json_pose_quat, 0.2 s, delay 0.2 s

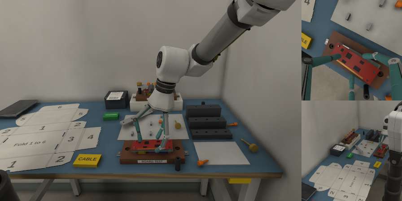R 270 -375 56, 1 23 -97, 3 -97 -23, 67, tips 0 -40 199, 35 20 199, -35 20 199. Base. Camera -218 -435 435, 91 11 -41, 10 -99 -4
{"arm": {"position": [0.270, -0.375, 0.056], "rotation": [0.114, -0.993, -0.013, -0.009], "gripper": 0.067, "thumb": [0.000, -0.040, 0.199], "index": [0.035, 0.020, 0.199], "middle": [-0.035, 0.020, 0.199]}, "base": [0.000, 0.000, 0.000]}

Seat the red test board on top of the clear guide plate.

{"arm": {"position": [0.270, -0.375, 0.055], "rotation": [0.113, -0.993, -0.013, -0.009], "gripper": 0.056, "thumb": [0.000, -0.032, 0.199], "index": [0.028, 0.016, 0.199], "middle": [-0.028, 0.016, 0.199]}}
